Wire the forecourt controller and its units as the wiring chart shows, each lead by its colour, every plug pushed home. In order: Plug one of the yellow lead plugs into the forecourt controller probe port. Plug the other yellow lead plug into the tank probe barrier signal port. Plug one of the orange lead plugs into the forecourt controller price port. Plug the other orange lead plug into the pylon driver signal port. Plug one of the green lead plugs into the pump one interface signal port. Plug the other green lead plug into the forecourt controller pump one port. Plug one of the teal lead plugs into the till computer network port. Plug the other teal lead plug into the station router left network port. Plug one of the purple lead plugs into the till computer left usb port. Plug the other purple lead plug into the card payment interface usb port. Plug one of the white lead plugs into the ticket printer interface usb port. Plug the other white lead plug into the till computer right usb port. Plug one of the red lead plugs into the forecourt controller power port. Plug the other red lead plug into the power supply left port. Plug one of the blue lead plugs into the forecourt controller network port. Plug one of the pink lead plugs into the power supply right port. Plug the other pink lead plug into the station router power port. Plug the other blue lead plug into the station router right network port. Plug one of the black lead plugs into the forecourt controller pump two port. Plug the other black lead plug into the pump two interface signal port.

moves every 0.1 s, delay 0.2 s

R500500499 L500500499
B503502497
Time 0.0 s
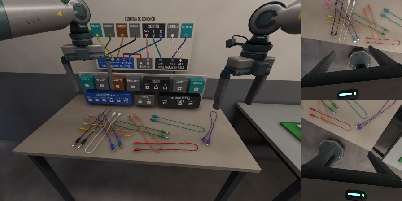C532 R574567346500600500598500522128e631496283 L439562369500600500598500522128e391510301 E487532

B511508489
B522517479
R497500501 B533524469
B542530460
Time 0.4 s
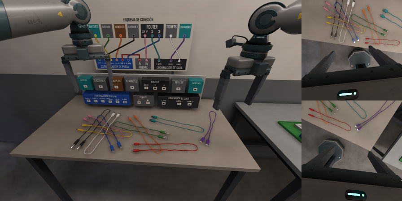C532 R573567346500600500598500522128e631496284 L439561369500600500598500522128e391510300 E487532

B548534454
B551536451
B551536451
B549535452
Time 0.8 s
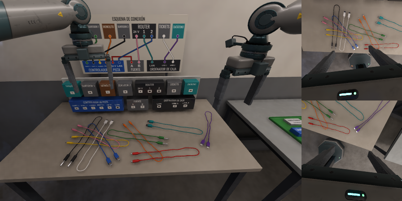C532 R574567346500600500598500522128e631496284 L440562369500600500598500522128e391510301 E487532

B545532457
B538527464
B528520473
B516512483
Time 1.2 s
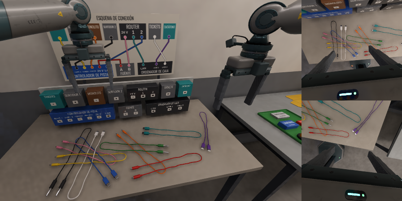C532 R574567345500600500598500522128e632496283 L440562369500600500598500522128e392510301 E487532

hold
hold
hold
hold
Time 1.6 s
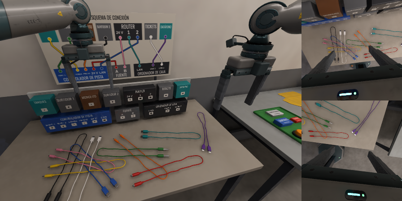C532 R574567345500600500598500522128e632496283 L440562369500600500598500522128e391509301 E487532

hold
hold
hold
hold
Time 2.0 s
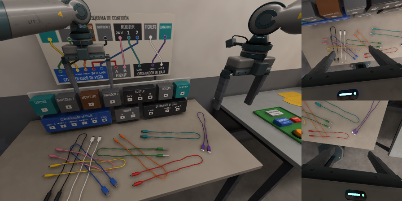C532 R574567346500600500598500522128e631495283 L440562369500600500598500522128e391510301 E487532

E511504
E532511
E551517
E554518
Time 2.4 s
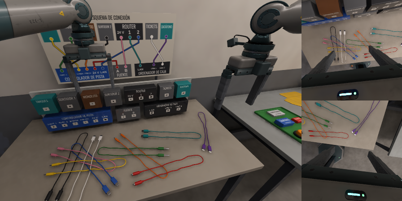C533 R578567343500600500598500518128e633495278 L445562371500600500598500518128e394509305 E489532

hold
hold
hold
hold
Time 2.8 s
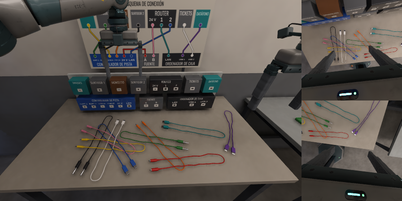C536 R597565327500600500600500501128e640494254 L471560379500600500600500501128e410508322 E499536

hold
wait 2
R501501500501506502460 L495501498499496495460
R503503501501512505460 L490503496497492490460
R505505502501521509460 L483505493493486483460
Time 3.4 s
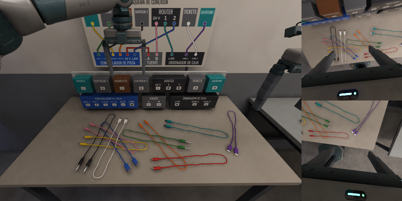C536 R598565326500600500600500499128e640494252 L473560379500600500600500499128e411508324 E500536

R507507503500528513460 L478507491490482478460
R508508503499533515463 L474508490487479474460
R510509504498536517500 L473508489485477472471
R510509504496537518500 L472508489483475471500
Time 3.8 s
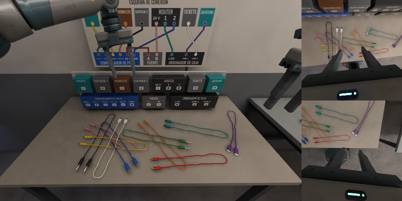C536 R600567327491600502597509480048e644498249 L469562378516599495598485513059e400513322 E500536

R511510504495537518500 L472508489482474471500e439539475
R511510504494536519500 L471508490481474472500e443540473
R511510504493536519500 L471508489480475473500
R511510504491535520500e515529485 L472508489479475474500
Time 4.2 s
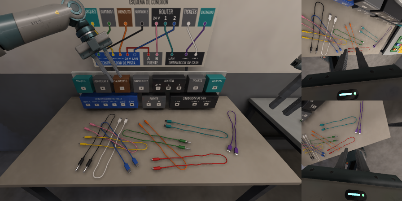C536 R604570329470595507573527437030e652510243 L459565374553584486578459548030e374529314 E500536

R511511505490535520500 L472508489478475475500
R511510505489534520500 L472508490477476476500
R512510505489534520500 L471508490476476476500
R512510505488533521500 L472508490475476477500
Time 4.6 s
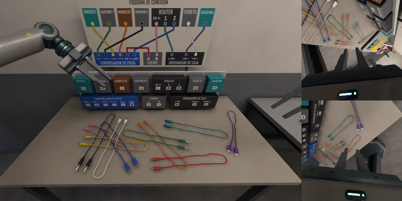C536 R608574330453587514534532411030e657520237 L450568371579561488546456577030e357543302 E500536

R512511505488533522500e508524482 L471508490474476477500
R511511505487532522500e505516481 L471508489473477478500
R512511504487531523500e501505480 L471509489473478478500
R512510504487531523500 L471509489472479478500
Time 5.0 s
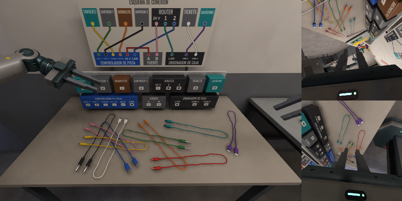C536 R612577332439576524490522403030e660529231 L440570368593536498511474596030e345553288 E500536

R513510505487531524500 L471509490471479478500e478515453
R512510505487531524500 L471508490471479478500
R512510505487531525500 L471509490470479479500
R512510504488530525500 L471509489470480479500
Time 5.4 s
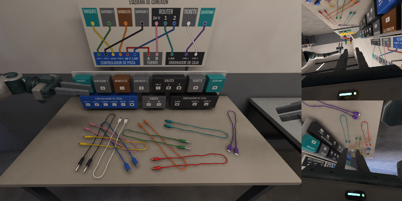C536 R616580334431562537452499412030e660528224 L431573365598513515484508598030e338559272 E500536

R512509504488530526500 L470509489470480479500
R511509504488530526500 L470509489470480479500
R511509504488530526500 L470509489470480479500
R510508504488530526500 L471510489470480479500
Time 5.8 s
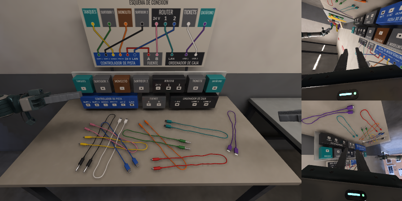C536 R620584336430549552432474432030e659528220 L422576362594500533470542586030e334561260 E500536

R510508504488530526500 L470510489470480479500
R510508504487530527500 L470510489470480479500
R510508503487530527500 L470510489470480479500
R510508503487529527500 L470509489470480479500
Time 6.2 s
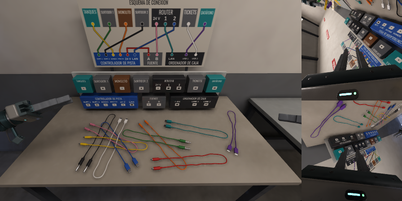C536 R623586338438537569426444463030e659528214 L412579359583494556467576557030e331561244 E500536

R509508503487529526500 L470510489470480479500e501495457
R509508503487529526500 L470510489470479479500
R508507503487530525500 L470510489471479479500
R508506503486530525500 L470509489471479480500
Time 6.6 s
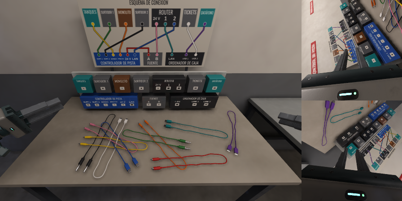C536 R627589340456531584444417501030e658531206 L401582356564501577482597514030e330558226 E500536

R507507502485529524500 L470510489472479480500
R506507502484529524500 L470510489471478481500
R506507502484529523500e505537497 L469511489471478481500
R506506502483530523500e507532505 L468511489470478481500
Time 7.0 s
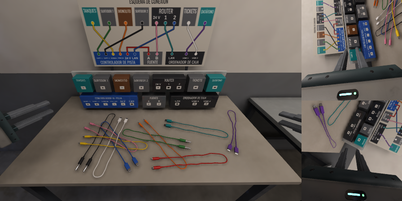C536 R629590341477535591476407529030e658540201 L390585353546516588506598479030e331556215 E500536

R506506502482530523500e508523517 L468511489470478481500
R505505501481529523500e508514525 L469511489469479481500
R504504501481528524500 L469511489469479480500e500490504
R504504501481528525500 L470511489468481480500e498492510
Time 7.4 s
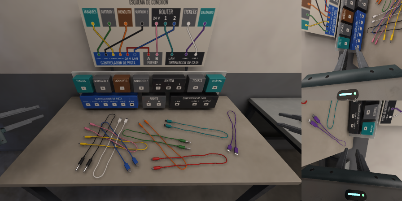C536 R631593342496549587515414549030e660549204 L380589349529539588536581453030e332554211 E500536

R504504501481527526500 L471510489468482480500e497495517
R504504501481525527500 L472509489468483479500e496501522
R503503501482523528500 L473509489468484479500
R503503500481518530500 L477507490470487480500
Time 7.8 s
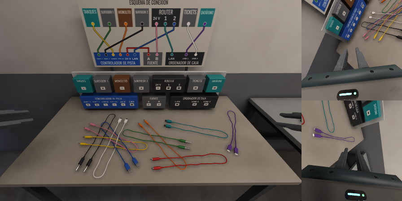C536 R633594342505567574555436554030e663552216 L369593346522563574563548440030e332552215 E500536

R502502500482513530500 L481506492475490482500
R501501500487507523500 L488504494483494488500
R500500500
hold
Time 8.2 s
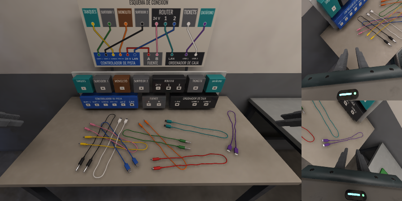C536 R634595342493581558582471550030e664553223 L362595343529579554579512440030e330553223 E500536

L499500499499499500500
hold
hold
hold
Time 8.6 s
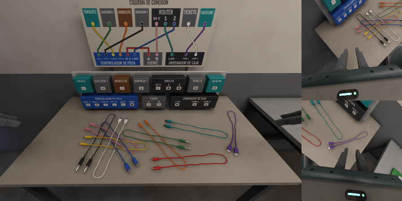C536 R634595342488582556584479550030e664553224 L361595342531580551581506441030e330553225 E500536

hold
hold
R501501498 L500501499
hold
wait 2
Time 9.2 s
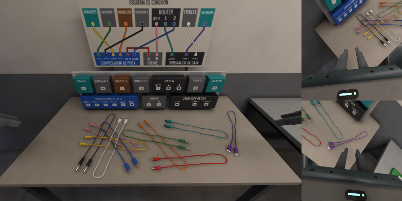C536 R634596342488582556584479550030e664553224 L361596342531581551581506441030e330553225 E500536

hold
R500501500496497508500 L497501498497499498500
R500502500494494515500 L495501498495498496500
R501502501493493517500 L496501498495498496500
R501501501495494514500
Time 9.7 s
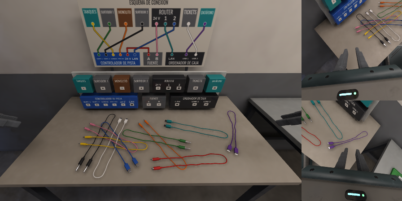C536 R634596342484583554584483551030e664554225 L360596342531581549581504442030e330553226 E500536

R500499500497496509500
hold
hold
hold
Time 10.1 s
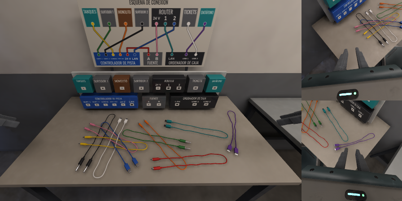C536 R634596343467582547582499557030e664554227 L360596342533582547582500443030e330554226 E500536

hold
R488502501
R474504503
R454506506499500499500
R439508508498500499500
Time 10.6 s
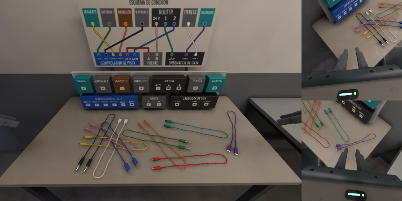C536 R632596343467582547582500558030e664554228 L359596342533582547582500443030e330554226 E500536

R426509510498500498500
R420510511498501498500
R418510511497501498500
R417510511497501498500e489513569
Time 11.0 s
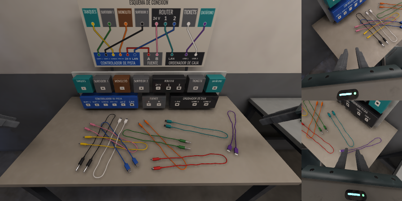C536 R616599346468583546582500557030e664556236 L360596342533582547582500443030e330554226 E500536

R417510511496500498500e484511575
R417511511496500498500
R418511511496500497500
R418511511496501497500
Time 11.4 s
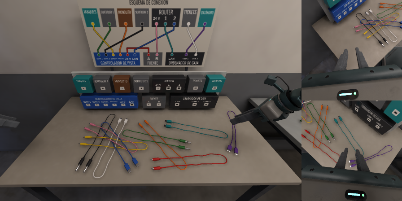C536 R588602350471585543583500556030e661560257 L360596342533582547582500443030e330554226 E500536

R418510511496501497500
R417511511496501497500e445505584
R417511511496501497500
R418512511495501497500
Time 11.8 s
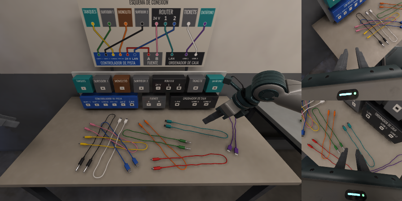C536 R560606354474589539583500556030e649564287 L360596342533582547582500443030e330554226 E500536

R418512511495501497500
R418513511495501497500
R418513510496501497500e420502554
R418513510497501498500e418501546
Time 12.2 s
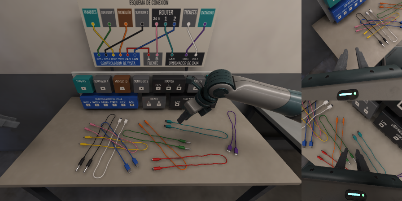C536 R529611359479592533584500555030e620566318 L360597342533582547582500443030e330554226 E500536

R419514510497501498500
R419515511496500498500
R419517511496500498500
R419519511497500498500
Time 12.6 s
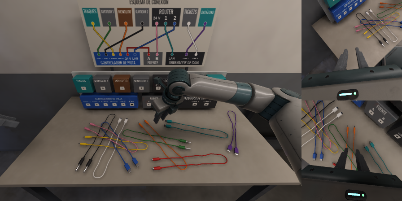C536 R505614363482594529584500554030e600566330 L360596341533582547582500443030e331554226 E500536

R421523511498501498500
R424526510498501499500e419508507
R436531509498501499500
R450534507 L501499499
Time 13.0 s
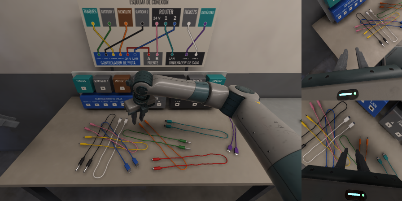C536 R475622367486596524585500553030e564569338 L360596341533582547582500443030e331554226 E500536

R470532505500500500500
R485527502
R495517501
R499509500
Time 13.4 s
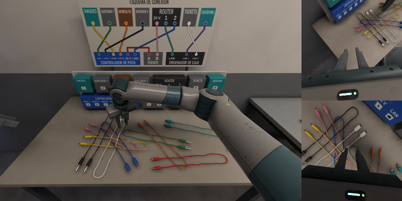C536 R459631369487597522585499552030e551572338 L360596341533582547582500443030e331554226 E500536

hold
hold
hold
hold
